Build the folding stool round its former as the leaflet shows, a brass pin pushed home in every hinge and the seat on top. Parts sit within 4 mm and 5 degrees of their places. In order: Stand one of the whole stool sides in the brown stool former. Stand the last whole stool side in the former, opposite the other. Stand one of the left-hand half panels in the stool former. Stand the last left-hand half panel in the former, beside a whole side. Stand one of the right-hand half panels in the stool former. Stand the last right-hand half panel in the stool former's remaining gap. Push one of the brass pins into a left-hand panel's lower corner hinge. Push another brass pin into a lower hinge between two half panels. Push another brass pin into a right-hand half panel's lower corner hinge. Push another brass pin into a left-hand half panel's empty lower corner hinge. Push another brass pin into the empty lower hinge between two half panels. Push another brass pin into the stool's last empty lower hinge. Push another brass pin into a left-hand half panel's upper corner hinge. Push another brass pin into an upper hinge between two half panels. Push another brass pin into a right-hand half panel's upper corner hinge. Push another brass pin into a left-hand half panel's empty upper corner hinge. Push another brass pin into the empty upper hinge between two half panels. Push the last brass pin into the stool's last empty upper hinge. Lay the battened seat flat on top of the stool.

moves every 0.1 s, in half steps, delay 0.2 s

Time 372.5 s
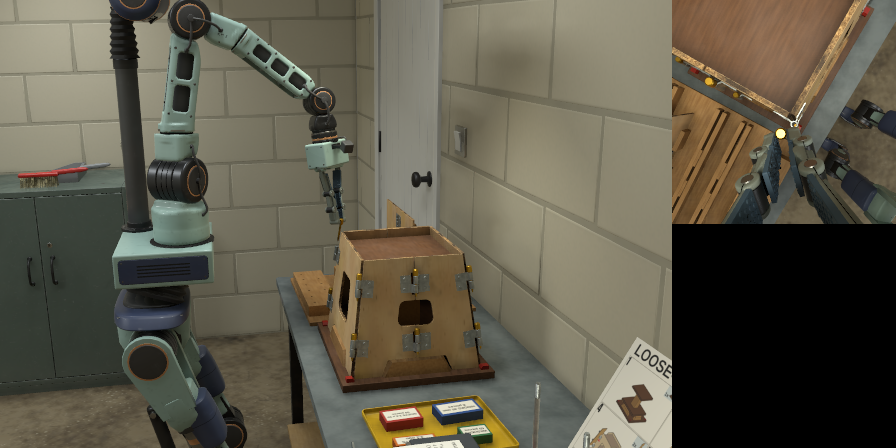C515 R499612693514599490442500419011e418495683

hold
hold
R499500493
R497502483498500499500
R497504483
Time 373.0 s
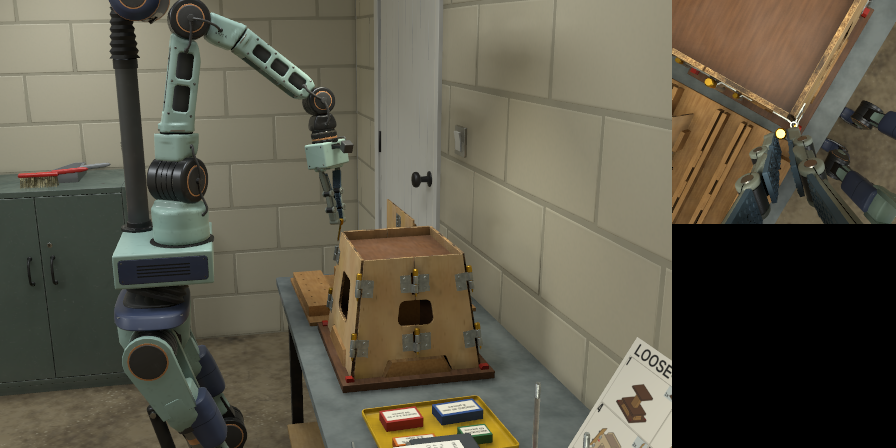C515 R499612693514598490442500419011e418495683

R499504488
R498504495
R498508499
R499510502
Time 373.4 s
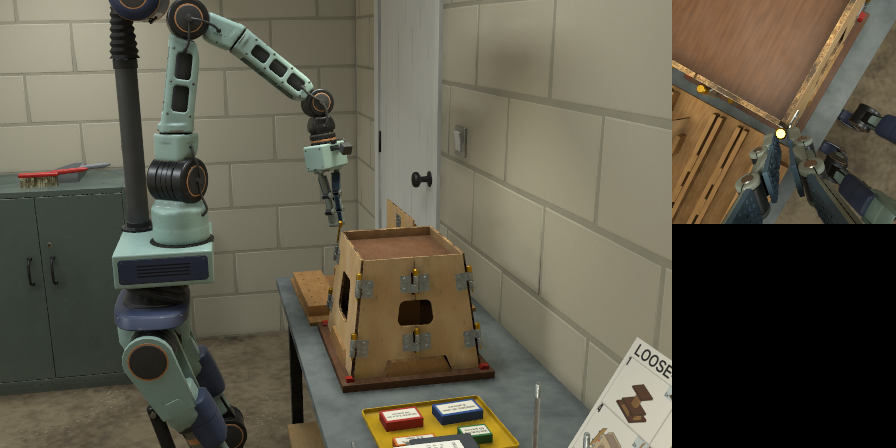C515 R499613690515598489442500419011e417495682

R499510502
hold
hold
hold
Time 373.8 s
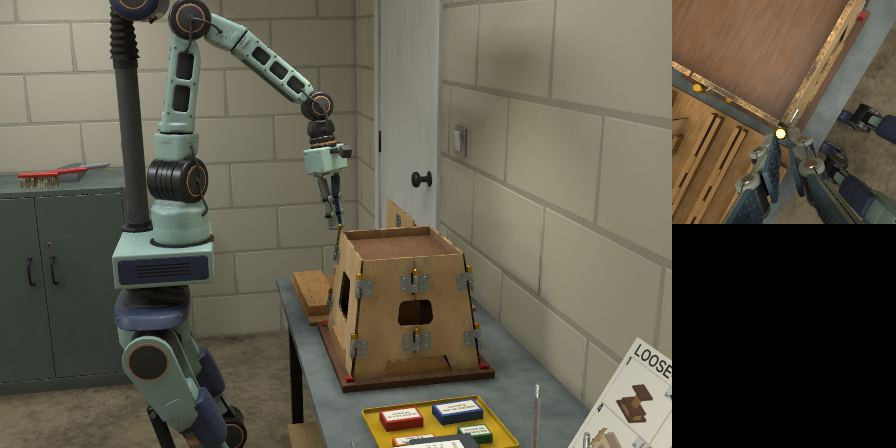C515 R498615690515598489442500419011e418495683

R499508502
R497514503
R497514503
R497512501
R497514501
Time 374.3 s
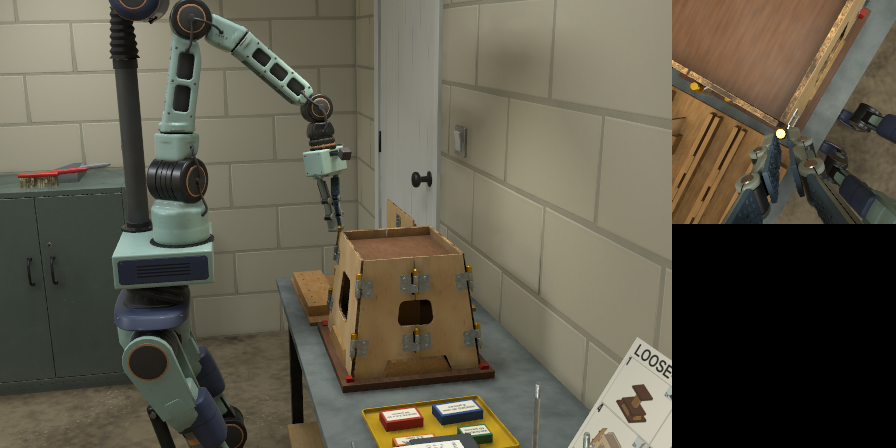C515 R498617691515598489442500419011e418495684

R499514502
R499508502
hold
hold
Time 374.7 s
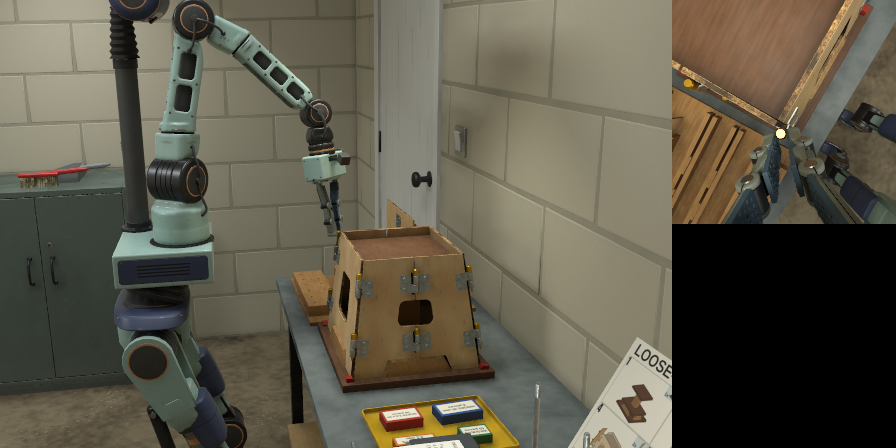C515 R498620691515598489442500419011e420496686

hold
hold
R499500502
hold
hold
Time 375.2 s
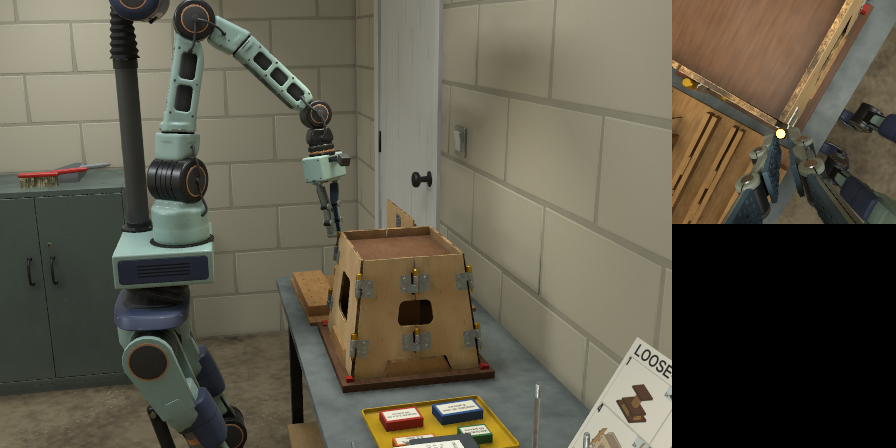C515 R497620691515598489442500419011e420496686

hold
R499510502
R497520503
R497524503e505506522
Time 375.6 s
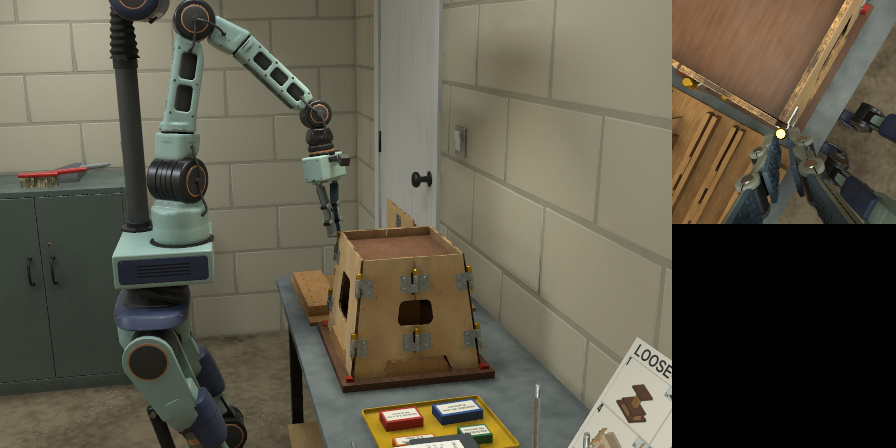C515 R497620691515598489442500419011e420496686

R497520503e504504520
R497514503e505502513
R499510502500500500510
R499506502500500500509
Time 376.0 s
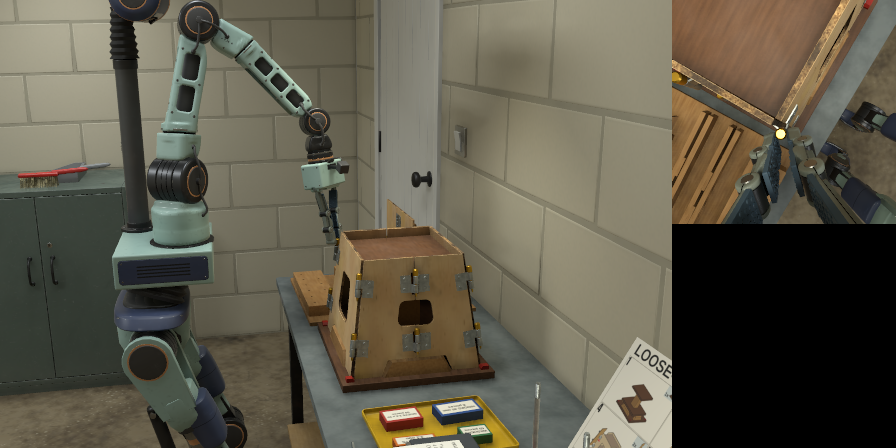C515 R497625692515598489442500419011e422497691

hold
hold
R499496502500498500500
R493478510498496499500
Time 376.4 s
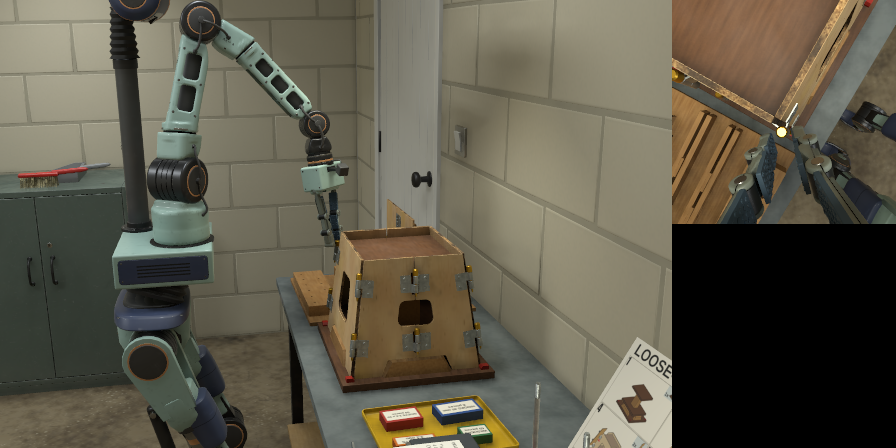C515 R496626692515598489442500419020e422497692

R487462523495490498500
R485472552481468494500
R492492580467444491510
R501500590462428487500
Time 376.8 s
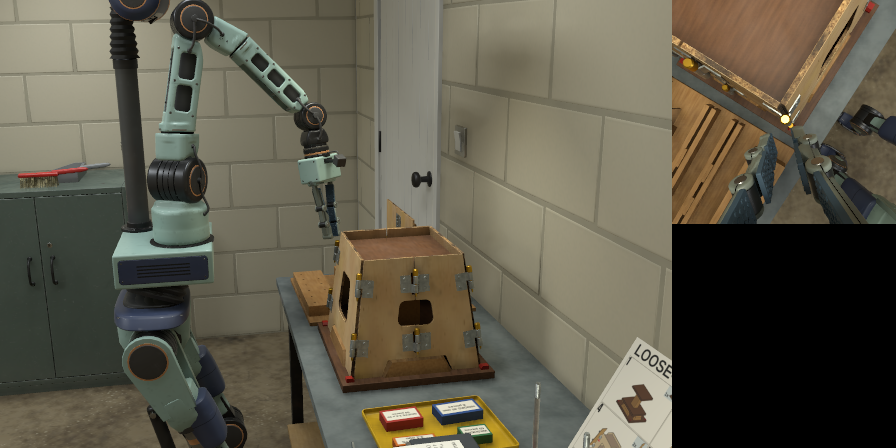C515 R494620698519597485451496413020e417496687

R508500578465424486519
R513494559471422482500
R519490550474420480515
R525490546472420479500
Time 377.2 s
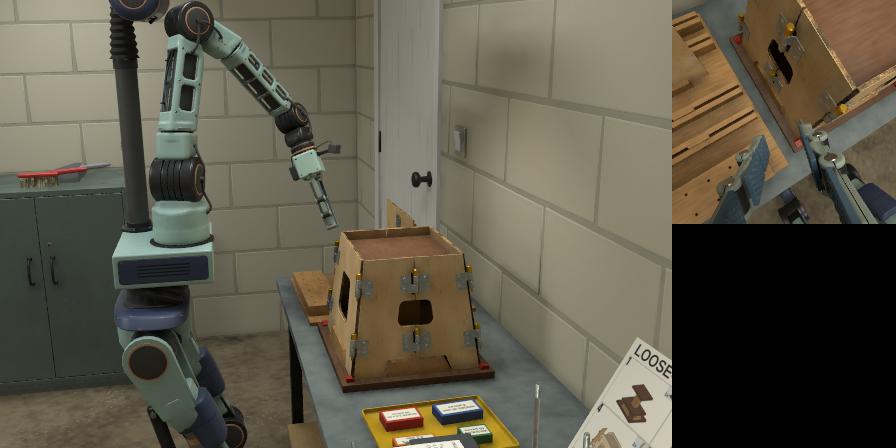C515 R495620714537589475496475403041e415497695

R532494545469422477521e480506526
R539500550462426478500
R544506557456428476532
R553514563455434473500
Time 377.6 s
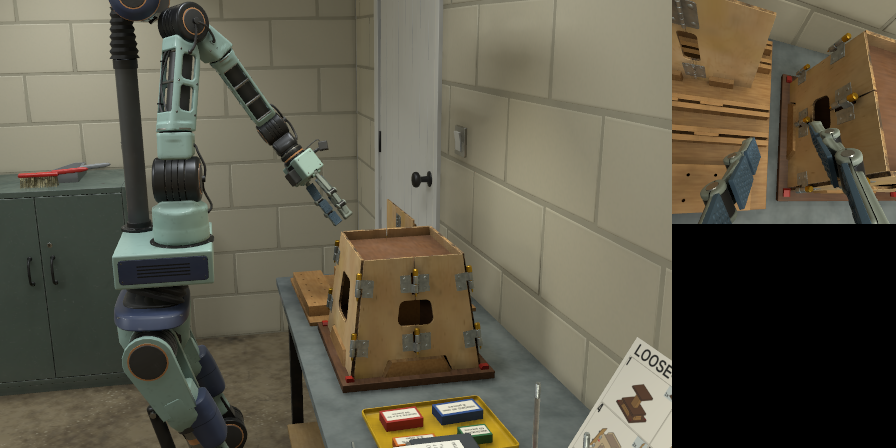C515 R501618724563577486544451424063e411497698

R555518567455440473532
R559524573457448463500e517570613
R562532581464452453500e538590620
R557540587476458445500e545618628
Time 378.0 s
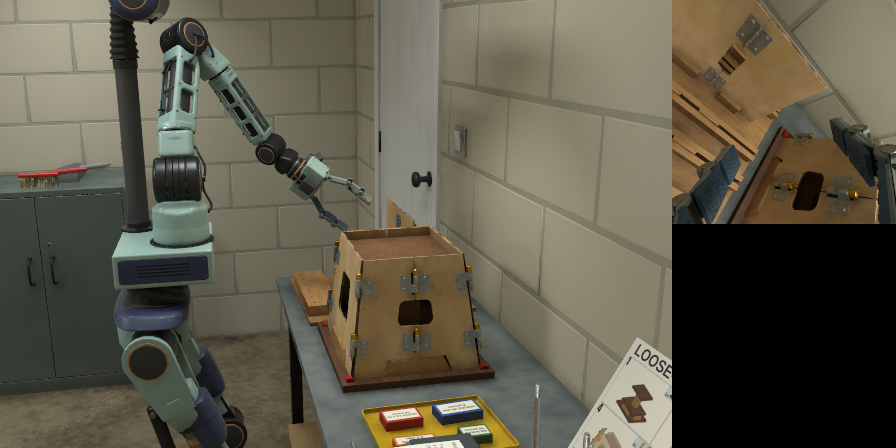C515 R512622738580560497557422473105e407507721

R544546586487468437500e556652629
R538548576494476436500e562670609
R543540559498484446500e552658579
R545524540501492463500
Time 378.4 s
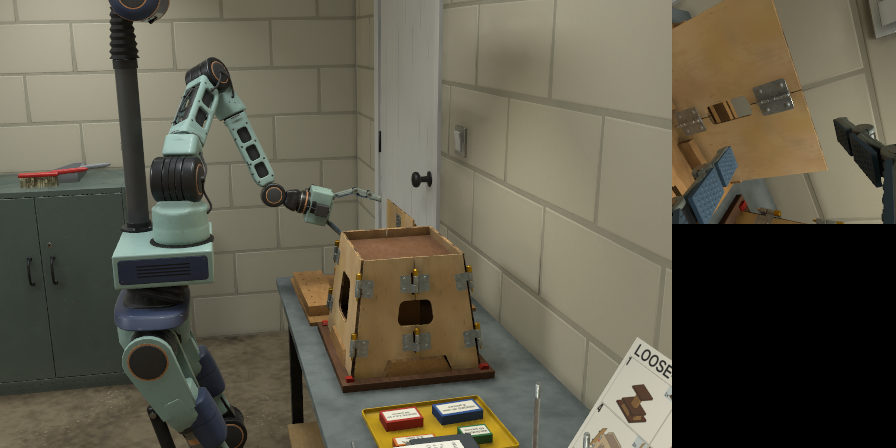C515 R523632756597523513523403499106e416532748

R529510518502496481500
R510502502
R502498496501500498500
hold
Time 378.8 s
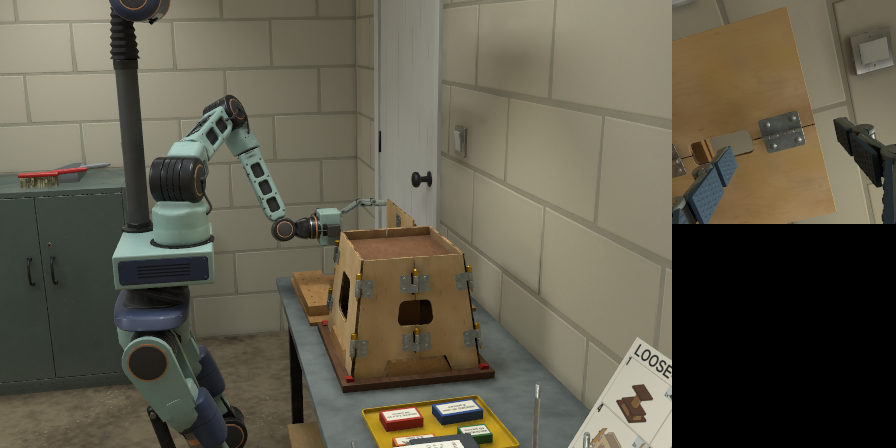C515 R530637763598500519500400500106e424557759

hold
hold
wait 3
R521502503
R540504505
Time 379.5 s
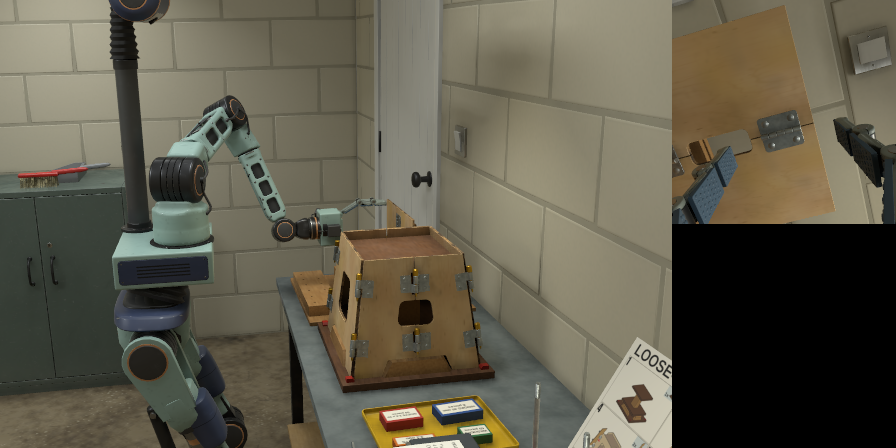C515 R530637763598500519500400500106e424557759

R545504507499500502500
R539502507
R532500506
R529502504500498500460
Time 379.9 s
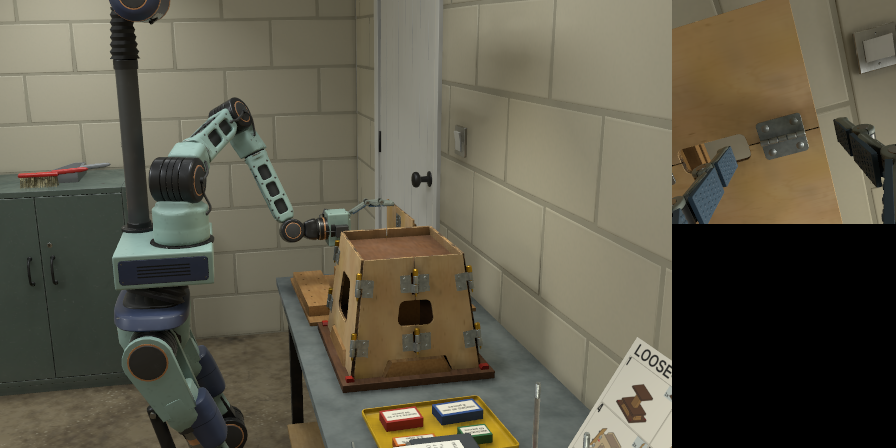C515 R538637764598500518500400500106e429559759

R518500504500498500460
R505500502500500500460
R499498502502500501460
R498500499500500500460
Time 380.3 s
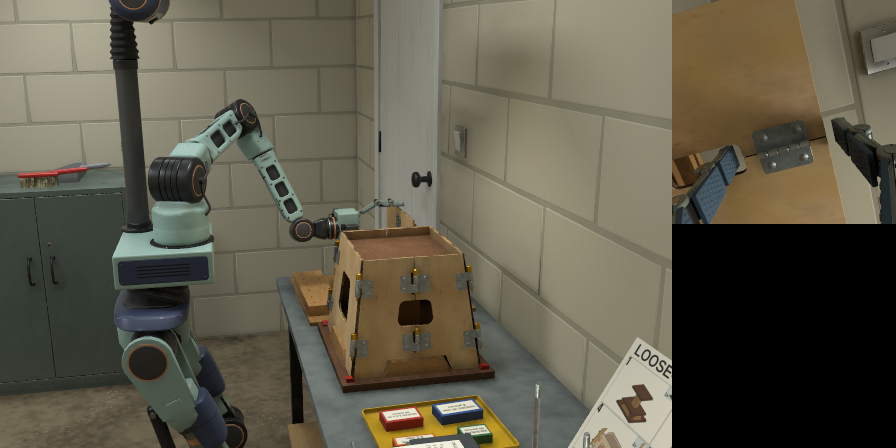C515 R543637765598500519500400500091e432560758

R500498500500500500490
R500494500500500500490
R500470500500500500490
R497438497499502502500e480442486
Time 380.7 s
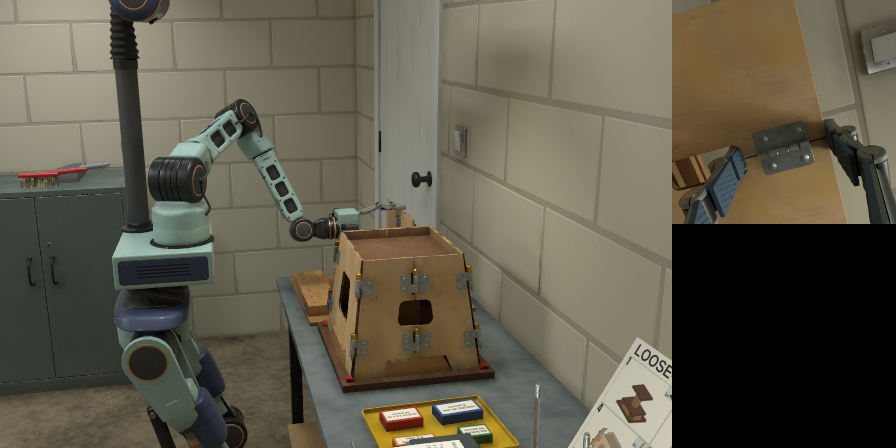C515 R543638765598501519501400500083e432560758

R493416481492512514500e465394466
R485418465483524528500e455364444
R483428455483530534500e448376439
R482448452484530535500e451410447
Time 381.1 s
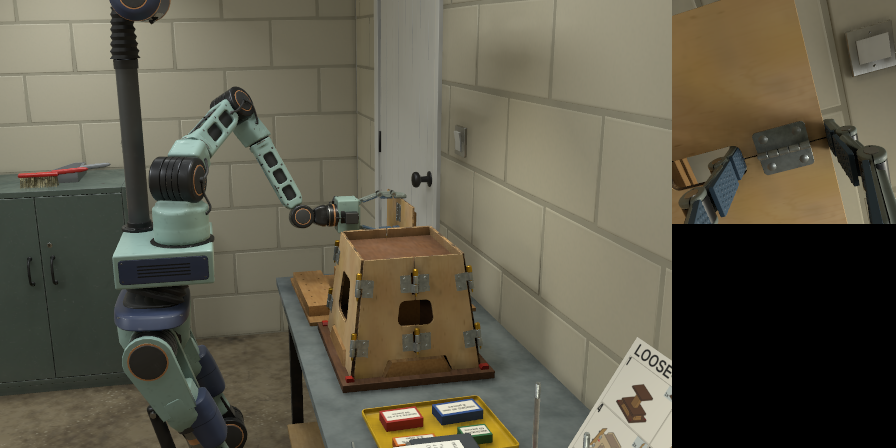C515 R542625763599509513508400505083e425539751

R481460454484530535500
R481462450487530538500
R484460444490526542500e528420409
R486458439491524544500e554422391
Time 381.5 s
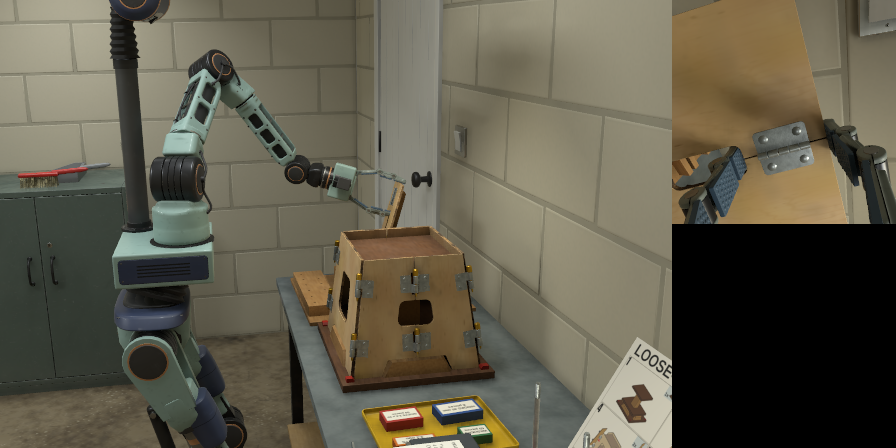C515 R538614752593535488537408513083e418521738

R489454427492522547500e558434386
R490456410495518555500
R492460391497514560500
R495476379500508559500
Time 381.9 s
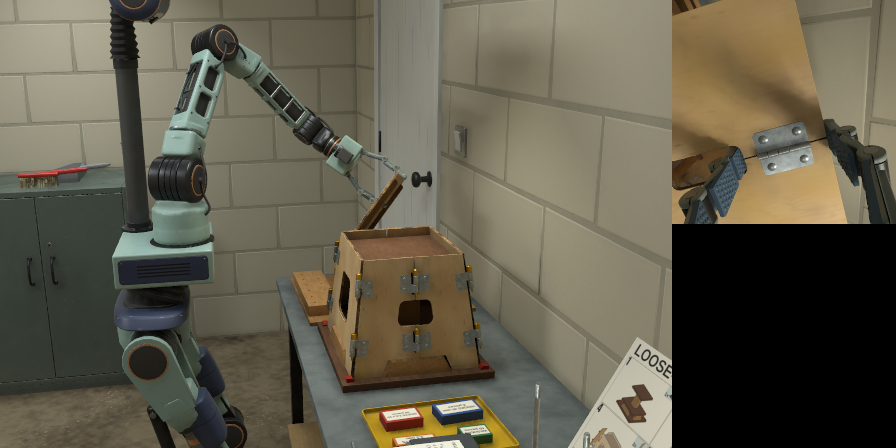C515 R535604738572562469568427510083e429506714

R501490371501502555500
R505502368504496550500
R506510366508492545500
R505514368515492540500
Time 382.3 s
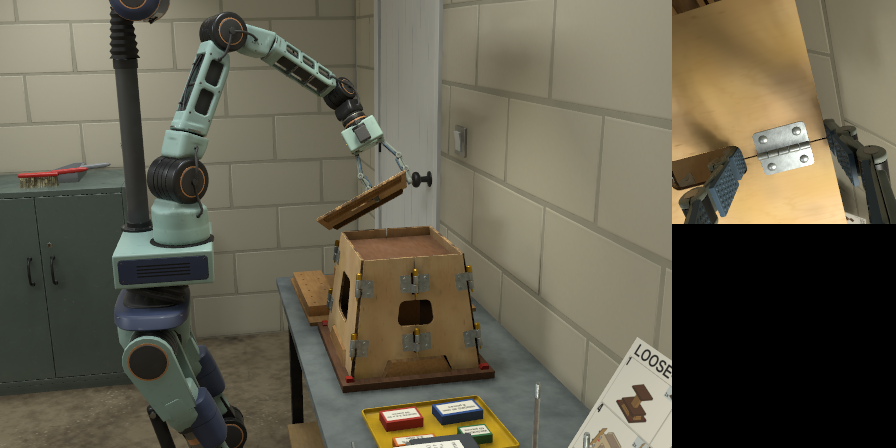C515 R534600715542584466590458507083e435503701

R505514368521490536500
R504516370527490532500
R501518376530490527500
R502518398527492519500
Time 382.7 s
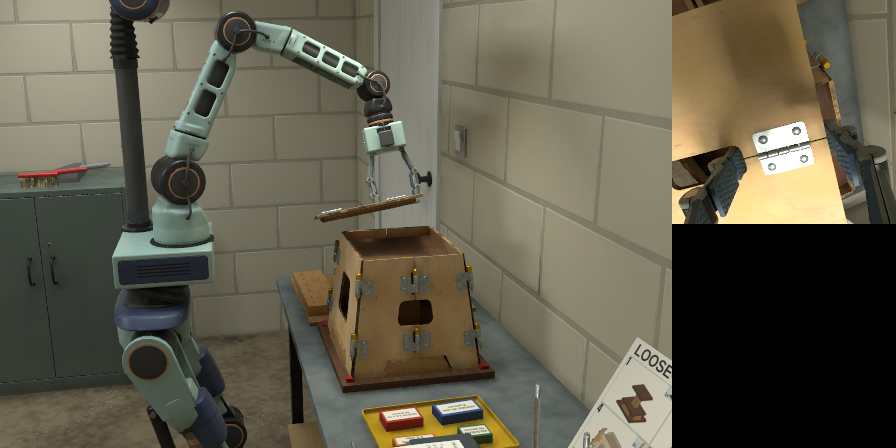C515 R536603682513597481599489512083e446504685

R501516426518494513500
R500508461
hold
R497496501497500501500
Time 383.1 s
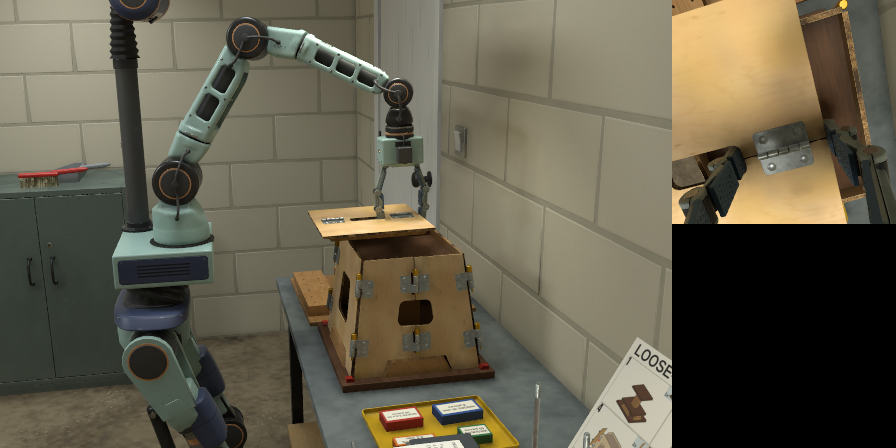C515 R536607663502600499599499516083e453507676

hold
R499498497501500503500
hold
R499498502
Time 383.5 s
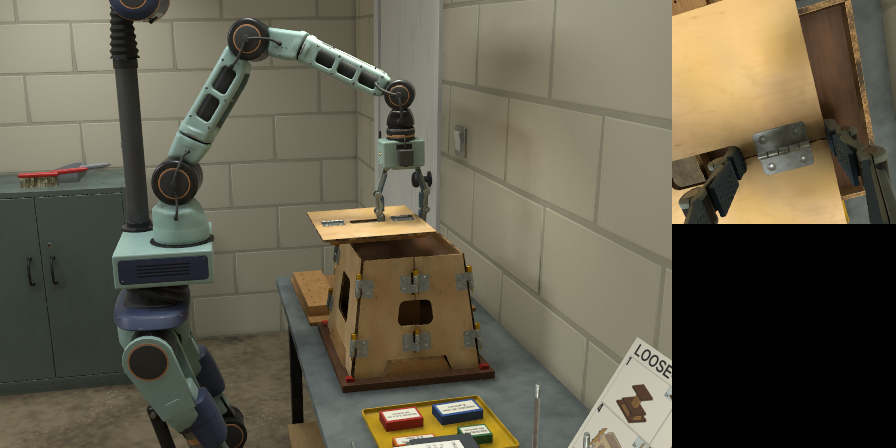C515 R536607662502600499599498516083e453507675

hold
hold
hold
R499498502
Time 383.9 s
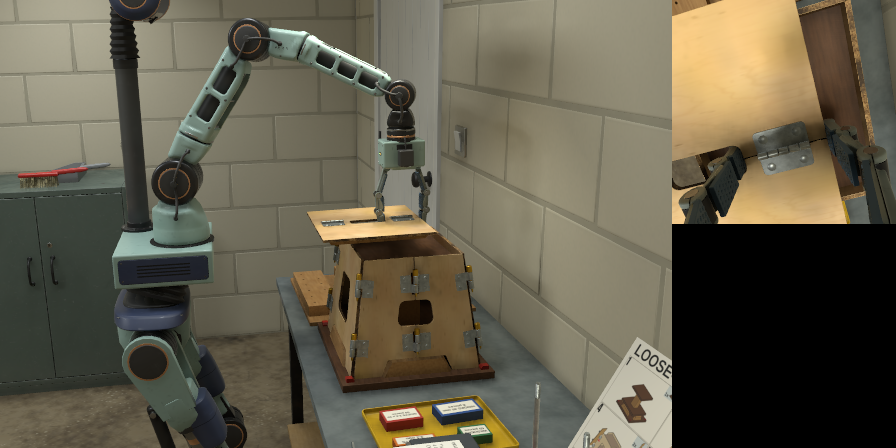C515 R536608662501600499599499516083e453507675

hold
R497498501500498504500
R498498499
R500498500499500502500
R518504504
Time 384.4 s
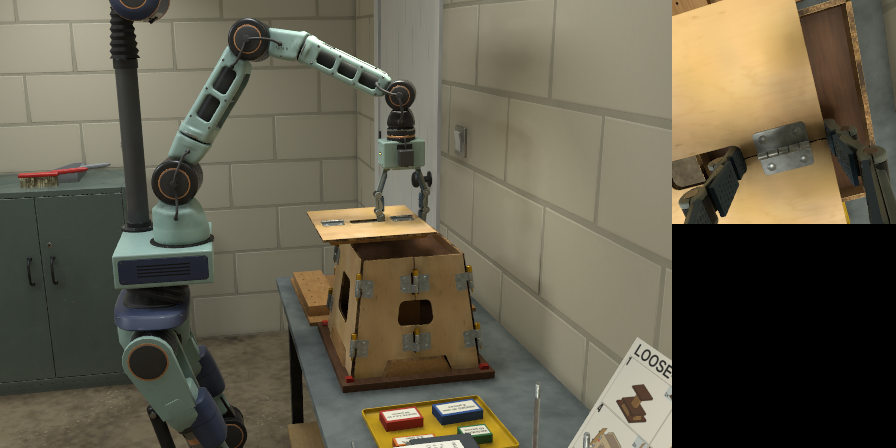C515 R536608662501600499599499516083e454507675

R547512508
R570522510501500503500
R576526512
R561526510
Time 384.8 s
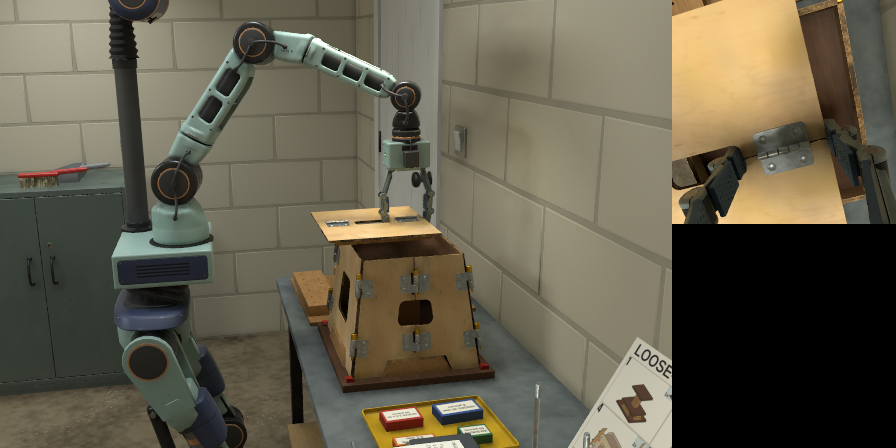C515 R541609663501600499599500516083e458510675

R536530508500500500500
R516530503
R503526499e508510506
R498516499e503506508
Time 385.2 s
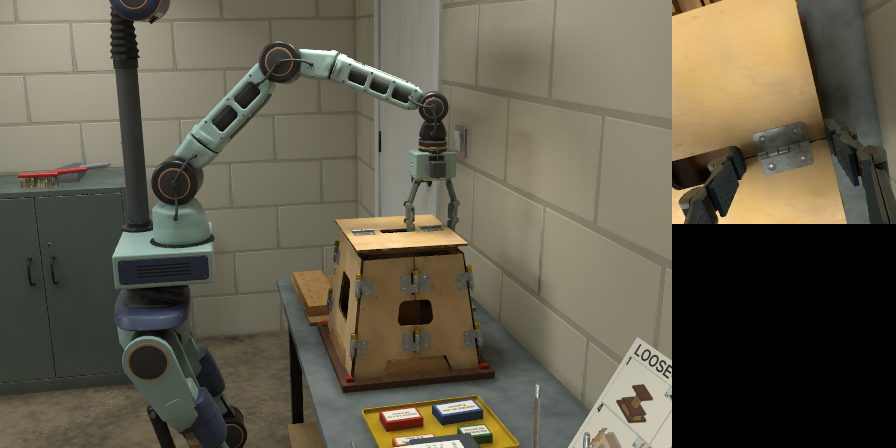C515 R554617665500600500599500516083e471521675

hold
hold
hold
R500500500499500502518
